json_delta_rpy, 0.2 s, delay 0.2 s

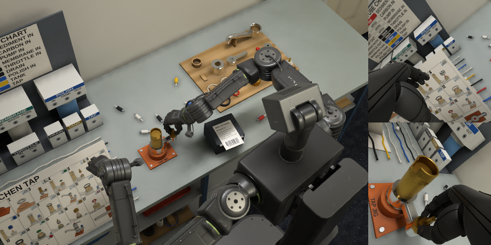R 487 79 98, 0 0 -100, 89 46 0, 11, tips 14 26 105, 20 50 106, 5 50 106, -9 36 47, -18 35 43. L 394 410 301, 0 0 -100, -100 0 0, 81, tips 13 10 103, 18 -89 104, 3 -90 105, -11 -90 102, -24 -88 86. Base. Camera -259 667 1597, 42 -36 -83, -65 -76 1

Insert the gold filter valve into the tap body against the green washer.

{"right": {"position": {"x": 0.4, "y": -0.1, "z": 0.2}, "grip": 0.16, "thumb": {"thumb_x": -0.1, "thumb_y": -6.8, "thumb_z": 1.5}, "index": {"index_x": -0.1, "index_y": 3.6, "index_z": 1.0}, "middle": {"middle_x": 0.0, "middle_y": 3.6, "middle_z": 1.4}}}
